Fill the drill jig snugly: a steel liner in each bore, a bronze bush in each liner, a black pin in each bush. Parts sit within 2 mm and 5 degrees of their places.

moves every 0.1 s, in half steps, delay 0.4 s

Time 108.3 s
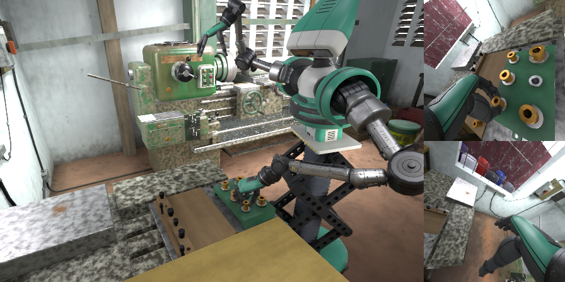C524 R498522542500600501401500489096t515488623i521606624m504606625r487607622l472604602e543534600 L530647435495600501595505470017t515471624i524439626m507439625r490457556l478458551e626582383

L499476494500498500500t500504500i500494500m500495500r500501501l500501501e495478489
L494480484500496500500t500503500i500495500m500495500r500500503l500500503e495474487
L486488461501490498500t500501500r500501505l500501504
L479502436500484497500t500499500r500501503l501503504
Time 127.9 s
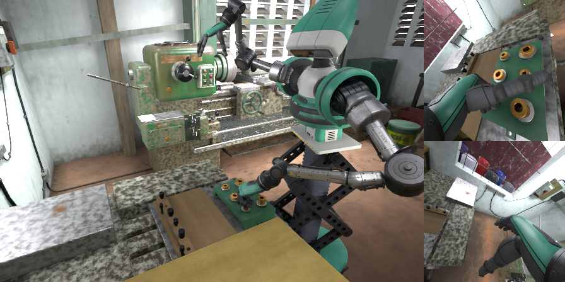C524 R498522542500600501401500489096t515488623i521606624m504606625r487607622l472604602e543534600 L532653436500600501592501462006t619489557i520468598m506467594r491467597l479462555e625584384

Lm499493507
Lm498495506
L501512498m498496504
L501520498m498497503
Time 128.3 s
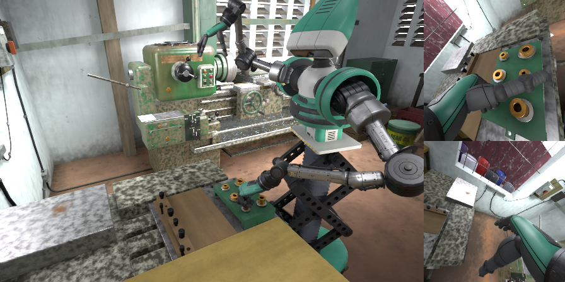C524 R498522542500600501401500489096t515488623i521606624m504606625r487607622l472604602e543534600 L532653437499600501592501462007t619489557i520468598m507465597r491466597l479462555e625584384

L501526498m498498501
L504530498m499499501r500501499
L504530498m501500502
L504524501m502500504r500501499
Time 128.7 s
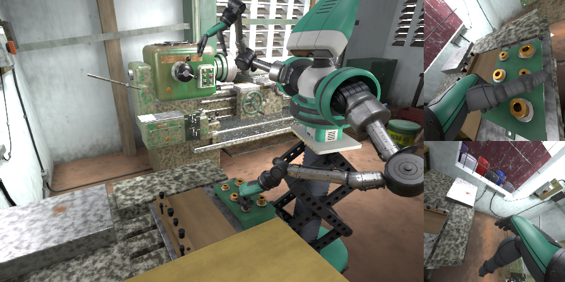C524 R498522542500600501401500489096t515488623i521606624m504606625r487607622l472604602e543534600 L532653436499600501592501462007t619489557i520468598m505465597r490466597l479462555e625584384

L506522499500500497500i499500501m502499506
L508522499m502497507r500500502
L508522499i499499503m501495509r500498503
Li500498504m500493511r500497504
